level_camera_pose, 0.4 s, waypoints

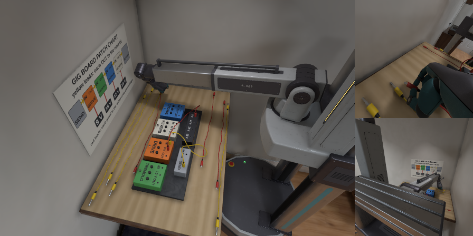R -121 830 1047, -11 94 31, 99 12 0, 0, tips 18 37 103, 19 58 104, 7 32 70, -8 29 64, -17 31 56. Base. Camera 902, -1 72 69, 100 1 0
R470707512489594531599512500000t500500500i500500500m500500500r500500500l500500500 B500500500

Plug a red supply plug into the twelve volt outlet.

R466680497468577555593515532000t501504498i501494497r499500500l501500501
